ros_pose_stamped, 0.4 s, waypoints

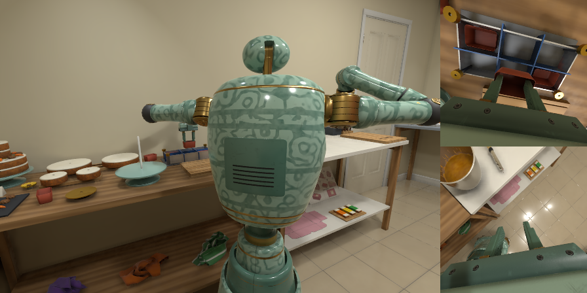R 409 -293 1110, 40 2 -91, 25 -96 9, 40. L 407 520 968, -1 0 -100, 71 -70 -1, 45. Base. Camera -697 -114 1222, 91 35 -22, 35 -93 -3
right_pose: {position: {x: 0.4089, y: -0.2932, z: 1.1099}, orientation: {x: 0.969, y: 0.132, z: 0.206, w: 0.020}}
right_gripper: {position: 0.0404}
left_pose: {position: {x: 0.4071, y: 0.5202, z: 0.9682}, orientation: {x: -0.922, y: -0.387, z: 0.006, w: 0.001}}
left_gripper: {position: 0.0453}
base: {forward: 0.0000, left: 0.0000, turn_left: 0.000}

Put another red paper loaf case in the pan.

right_pose: {position: {x: 0.4091, y: -0.2934, z: 1.1098}, orientation: {x: 0.969, y: 0.132, z: 0.206, w: 0.020}}
left_pose: {position: {x: 0.4079, y: 0.5196, z: 0.9554}, orientation: {x: -0.922, y: -0.387, z: 0.006, w: 0.001}}
left_gripper: {position: 0.0463}
base: {forward: 0.0000, left: -0.0001, turn_left: 0.000}
